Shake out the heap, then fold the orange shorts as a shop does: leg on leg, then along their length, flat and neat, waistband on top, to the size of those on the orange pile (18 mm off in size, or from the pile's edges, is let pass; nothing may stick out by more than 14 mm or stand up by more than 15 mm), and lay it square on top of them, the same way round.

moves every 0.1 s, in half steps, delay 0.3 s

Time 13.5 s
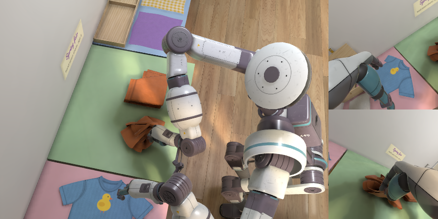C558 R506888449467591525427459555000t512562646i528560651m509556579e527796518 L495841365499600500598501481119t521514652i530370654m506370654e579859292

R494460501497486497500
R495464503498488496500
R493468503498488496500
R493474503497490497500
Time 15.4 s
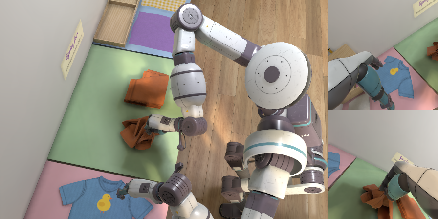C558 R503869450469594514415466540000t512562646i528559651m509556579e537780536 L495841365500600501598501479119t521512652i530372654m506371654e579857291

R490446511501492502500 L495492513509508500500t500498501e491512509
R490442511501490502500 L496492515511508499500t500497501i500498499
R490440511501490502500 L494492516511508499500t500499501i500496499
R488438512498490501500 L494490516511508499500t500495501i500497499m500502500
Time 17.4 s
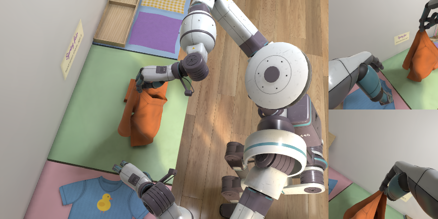C558 R491806465455589503411455507000t512562646i528558651m509556579e561777576 L489832385507592539588513454090t521496653i530385655m506386654e567870302

R489440523500490509500e521510526 L494492516512510501500t500485500i500508500m500505500
R489444523500490509500 L492492517511508499500t500499500i500502500m500503500
R490448522499490507500 L493492519511508499500t500501500i500499500m500501500
R491448524501490506500 L494492516511508499500t500504500i500501500m500501500
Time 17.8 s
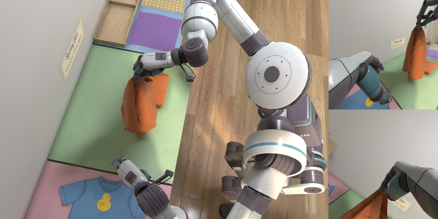C558 R489794469452588500412452501000t512562646i528558651m509556579e566778582 L488830388510588546585517450084t521494653i530389655m506390654e564873306

R492452521501490506500 L496494515511506499500t500498500i500502500
R491454519499492507500 L495494513511506499500t500492500i500506500m500503500
R492458517498492505500e518500516 L495494513509506500500t500499500i500501500m500502500
R492462517500494504500e517496514 L494496511506506499500m499500500
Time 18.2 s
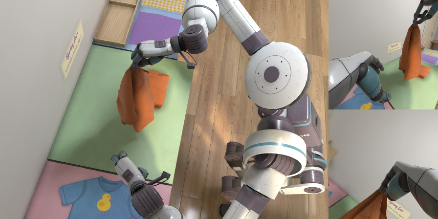C558 R487783473448585496415448495000t512562646i528558650m509556579e570780586 L486828392513585552582521446077t521489653i530391655m506393654e560876309

R495466518500494504500e517498512 L494496511506506499500t500502500i500501500m500501500
R496470515500494504500 L496496511506504499500m500501500
R495480509 L499498507504502500500
hold
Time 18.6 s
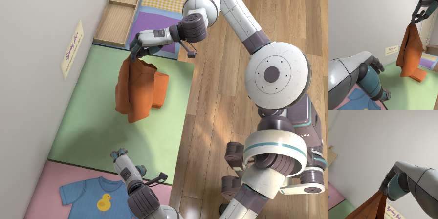C558 R485773477445583493418444490000t512561646i528558650m509556579e574780589 L485827395515581557579524444071t521487654i529395655m506396654e558878312

hold
hold
hold
hold
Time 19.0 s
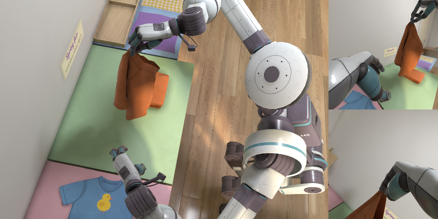C558 R484769480444582491419443488000t511561646i528558650m509556579e575780590 L485826397517579559578526443070t521487654i529397655m506396654e557880314

hold
hold
hold
hold
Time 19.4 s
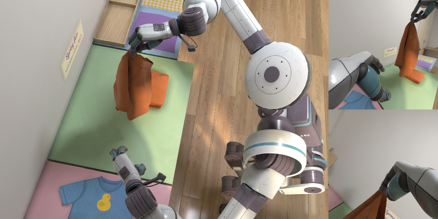C558 R484769479443582491419443488000t511561646i528558650m509556579e575780590 L485826397517579559578526443070t521487654i529397655m506396654e557880314

R503500501502494499500 L497498503500502500500
R503500503502488499500 L492496506499504498500
R504500505504486498500 L489494510499504498500
R503500507504484498500 L489494510499504498500
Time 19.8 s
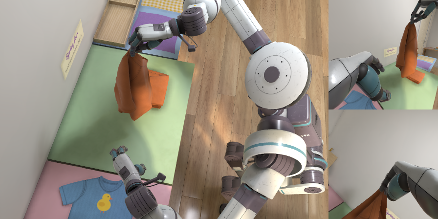C558 R484769479443582491419443488000t511561646i528558650m509556579e575780590 L485826397517579559578526443070t521487654i529397655m506396654e557880314

R504500505504482498500 L490494511497504499500
R504500505504480498500 L490494511497504499500
R504500505504480498500 L488492512499504498500
R504500505503480497500 L488492512499504498500
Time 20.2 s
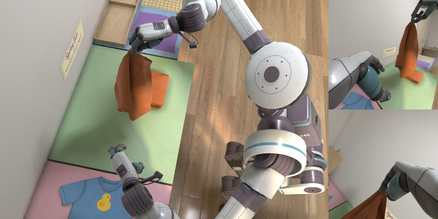C558 R485769480445583488420444479000t511561646i528558650m509556579e576782593 L483825398519579558577525441070t521487654i529397655m506396654e554878315

R504502505503478497500e510512511 L486492513499504498500
R506502504504476498500 L486492513497504499500
R505500506504476498500 L486492513497506499500
R505500506505474496500 L485490516499506498500
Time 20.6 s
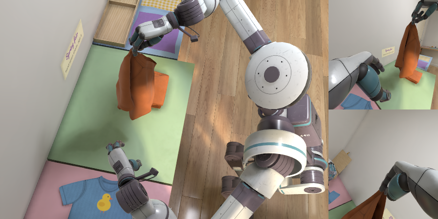C558 R486769480449584483423446466000t511561646i528557650m509556579e578786595 L481824401522580556575523438070t521487654i529397655m506396654e550876317

R504500505505474496500 L483492516499506498500
R503502503505472496500 L483490516499506498500t500501500
R504502505505472497500 L483492516497506497500
R504502505505472497500 L483490516497506497500
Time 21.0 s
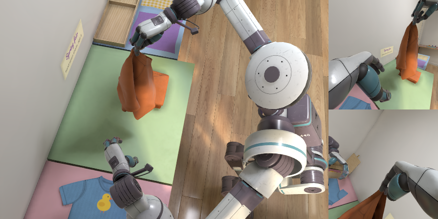C558 R487770481453585478428448454000t511561646i528557650m509556579e579789597 L479823403524580554573521436070t521487654i529397655m506396654e545873320

R506500504505472496500e487514495 L483490516497506499500
R504500505506470495500 L483490516499506498500
R503500503506470495500 L482490517499506498500
R503502503506470495500 L482488517498506496500i500499500m500499500
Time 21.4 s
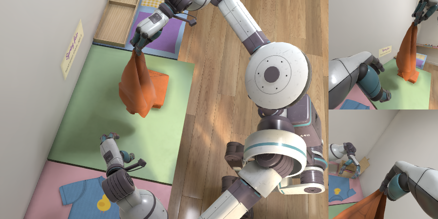C558 R488770482460588473439453437000t511561647i528556650m509556579e578793598 L475821407529580552571519432071t521488654i529397655m506396654e539870324

R503502503506470495500 L482490517497506497500
R504502505506470495500e475508483 L482488519497506499500
R503502503507468497500 L482490519497508499500
R503502503507468497500 L482488519498508496500
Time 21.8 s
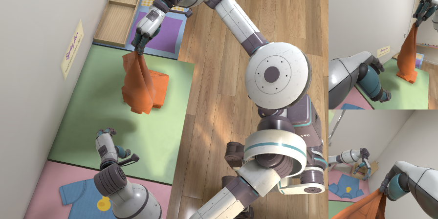C558 R490770482469590470452457423000t511561646i528556650m509556579e574796596 L471819410533580550568517428071t521488654i529396655m506396654e534867329

R503504501506468495500 L480490518498506496500
R503502501506470495500 L480490518497506499500t500501500
R504502500507470501500 L481490520497506499500
R507500501504470509500 L482488519497506499500
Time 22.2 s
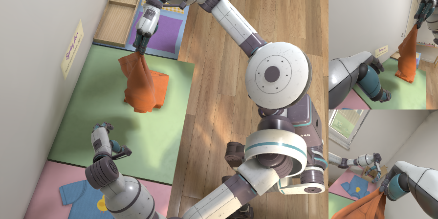C558 R491771483478592468469462413000t511561646i528556649m509556579e568799592 L468816414537581546564514424072t521488654i529396655m506396654e528863334

R508502503504470514500e483512486 L482488519498506496500
R506504504502470514500 L482488519498508496500e481470516
R505502502503470516500 L481490520497508497500e485466509
R507502501502472514500 L482488517497506499500e485464507
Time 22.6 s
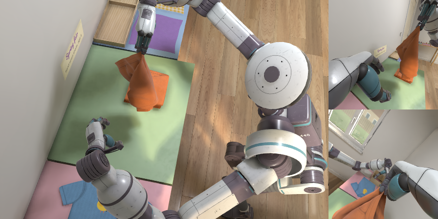C558 R492771483483593467490465407000t511561646i528555649m509556579e562801587 L464814417540581543561512421072t521488654i529396655m506396654e523859340

R507502501502472514500 L482490517499506498500e483474516
R505504502502472514500 L482490517499506498500e483476521
R505502502502472514500 L482490519497506499500e483474521
R506502504504472514500 L483490516497506497500e485470516
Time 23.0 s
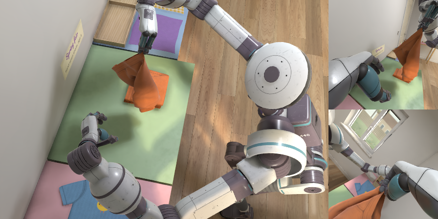C558 R493772484480591465513467407000t511562646i528555649m509556579e559804585 L460812421544581539557509418072t521488654i529396655m506396654e519852343

R505502502504472514500 L483490516497506497500e487468515
R504502500502474514500 L483490516499506498500t500501500i500499500m500499500e487468515
R505502502502474514500 L483490516499506498500e489476518
R505504502504474514500 L483492516497506499500e488478521
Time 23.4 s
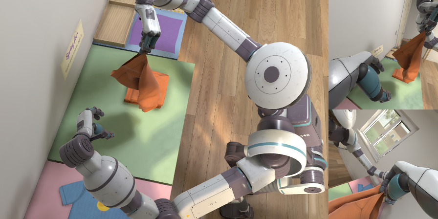C558 R495772484478590462534471411000t511562646i528555649m509556579e555806582 L457810425548580536553506415072t521488654i529396655m506396654e516847347

R504502500504476514500 L483492516497506499500
R504500500501476513500 L485490516497504499500
R505500502501478513500 L487492515499504498500
R503502503503478512500 L487490515499504498500e490472516
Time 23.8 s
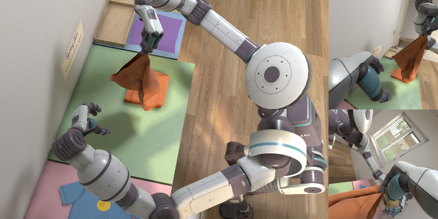C558 R496773484476588459553477419000t511562646i528554649m509556579e552807578 L454808428551580533549505413074t521489654i529395655m506395654e513841351

R503502501502478510500 L487494515499506498500e492468510
R503500501502480510500 L488492512497506499500e493466510
R503502501502480510500 L488494512497504499500e494472511
R503502501502482510500i501489494 L488492512499504498500e494472511
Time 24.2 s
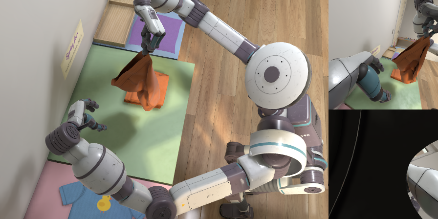C558 R496773485475586456568483428000t511562646i528554649m509556579e549807575 L451807431553579530546503411074t521489654i529395655m506395654e511837356

R503502501502482510500 L490494511499504498500
R503502501502484508500 L489494510
R502500499502486508500 L491494509498502501500
R502500499501488506500 L493496508498504501500
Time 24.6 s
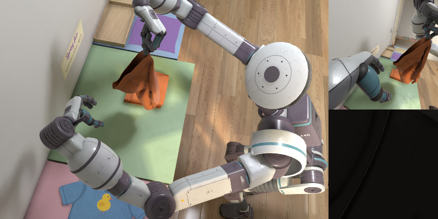C558 R497774485475585453577488438000t511563646i528554649m509556579e547807572 L449805433555579527543501410074t521489654i529395655m506395654e509830358

R502498499502492504500 L496496506
hold
L500500500
hold
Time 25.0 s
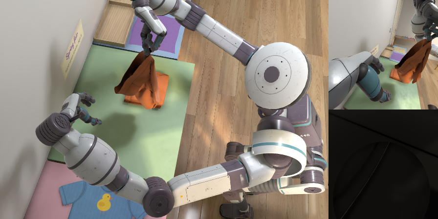C558 R497774485475584451585494447000t511563646i528553649m509556579e545807570 L446804435556579525540500409074t521489654i529395655m506395654e508827362

hold
R501500502
hold
hold
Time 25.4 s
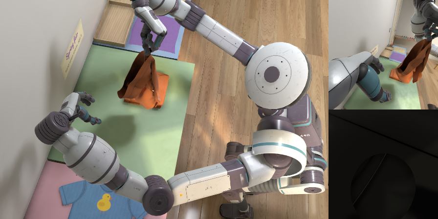C558 R497774485476584451585494448000t511563646i528553649m509556579e545807569 L446804435556579525540500408074t521489654i529395655m506395654e508827362

hold
hold
hold
hold
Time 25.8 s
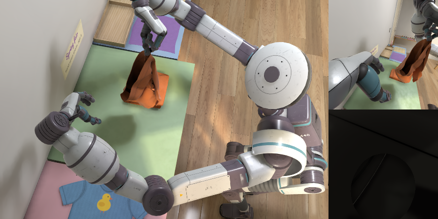C558 R497774485476584451585494448000t511563646i528553649m509556579e545807569 L446804435556579525540500408074t521489654i529395655m506395654e508827362

hold
hold
hold
hold
hold
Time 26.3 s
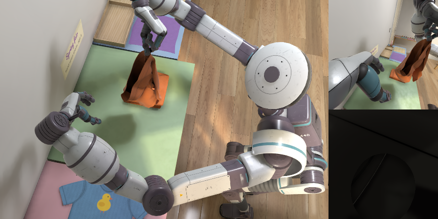C558 R497774485476584451585494448000t511563646i528553649m509556579e545807569 L446804435556579525540500408074t521489654i529395655m506395654e508827362

hold
hold
hold
hold
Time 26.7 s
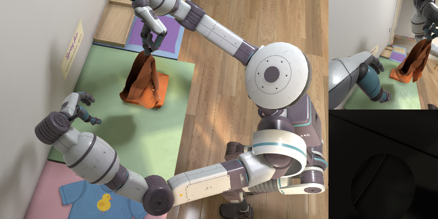C558 R497774485476584451585494448000t511563646i528553649m509556579e545807569 L446804435556579525540500408074t521489654i529395655m506395654e508827362

hold
hold
hold
hold
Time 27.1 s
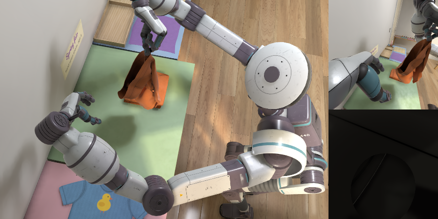C558 R497774485476584451585494448000t511563646i528553649m509556579e545807569 L446804435556579525540500408074t521489654i529395655m506395654e508827362

hold
hold
hold
hold
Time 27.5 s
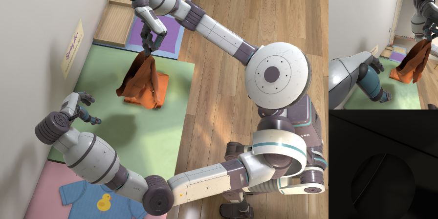C558 R497774485476584451585494448000t511563646i528553649m509556579e545807569 L446804435556579525540500408074t521489654i529395655m506395654e508827362

hold
hold
hold
hold
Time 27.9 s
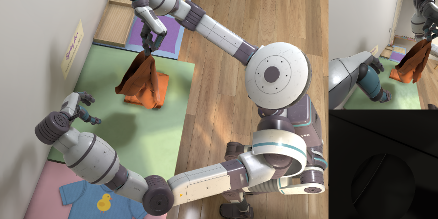C558 R497774485476584451585494448000t511563646i528553649m509556579e545807569 L446804435556579525540500408074t521489654i529395655m506395654e508827362

hold
hold
hold
hold
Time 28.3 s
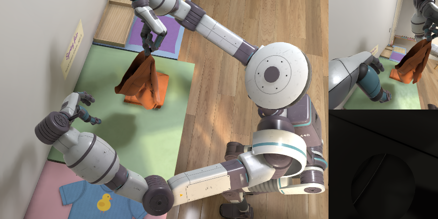C558 R497774485476584451585494448000t511563646i528553649m509556579e545807569 L446804435556579525540500408074t521489654i529395655m506395654e508827362

hold
Lt500501500i500499500m500499500
L502500510
L507500521501500497500
L512500532
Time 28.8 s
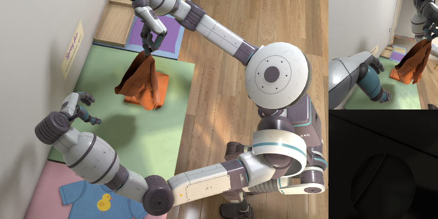C558 R497774485476584451585494448000t511563646i528553649m509556579e545807569 L446804435556579525540500408074t521489654i529395655m506395654e508827362

L512498536501502497500i500499500m500499500
L514498540501502497500
L516498543501502497500t500501500
L517500545501502497500
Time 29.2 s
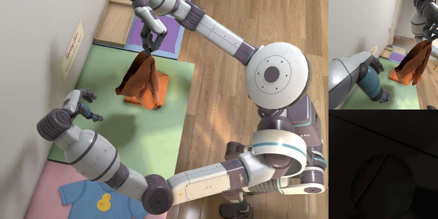C558 R497774485476584451585494448000t511563646i528553649m509556579e545807569 L448804440557578525540500408075t521490654i529394655m506394654e507828364

L517498547501502497500t500502500i500499500m500499500
L517500547501502497500
L517498547503502497500e497506517
Re504494505 L517500547e496504515
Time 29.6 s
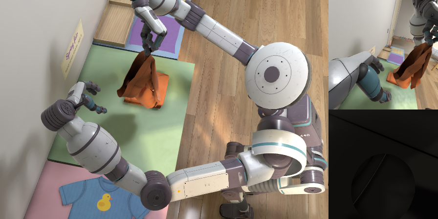C558 R497774485476584451585494448000t511563646i528553649m509556579e545807569 L451804449559577524538500408076t521490654i530394655m506393654e506829368

L517498545501502497500i500499500m500499500
L515498542501502497500
L513498538501502497500
L512500532
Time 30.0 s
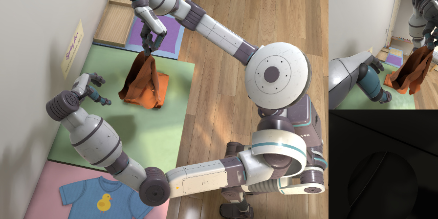C558 R497774485476584451585494448000t511563646i528553649m509556579e545807570 L455803458561576524537500407078t521491654i530393655m506393654e505830372

L510500526502502499500
L507500515
hold
hold
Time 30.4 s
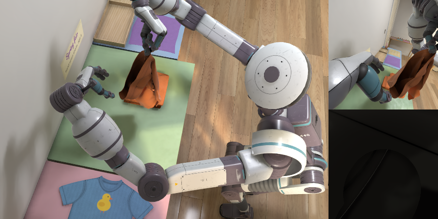C558 R497774485476584451585494448000t511563646i528553649m509556579e546806570 L457803466562575523536499407079t521492654i530392655m506392654e504831376

hold
hold
hold
hold
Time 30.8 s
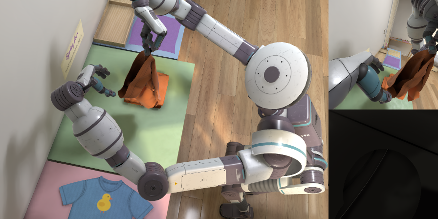C558 R497774485476584451585494448000t511563646i528553649m509556579e546806570 L458803467562574524535500406079t521492654i530392655m506392654e504831377

hold
hold
hold
hold
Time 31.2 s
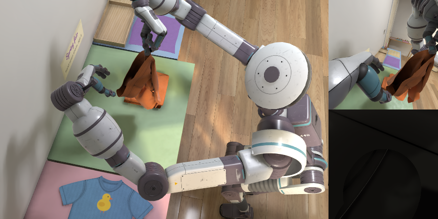C558 R497774485476584451585494448000t511563646i528553649m509556579e546806570 L458803467562574524535500406079t521492654i530392655m506392654e504831377

hold
hold
hold
hold
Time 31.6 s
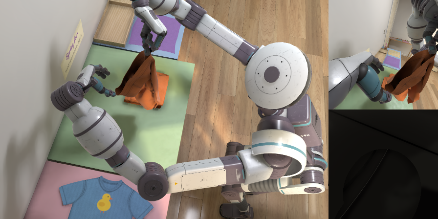C558 R497774485476584451585494448000t511563646i528553649m509556579e546806570 L458803467562574524535500406079t521492654i530392655m506392654e504831377

hold
hold
hold
hold
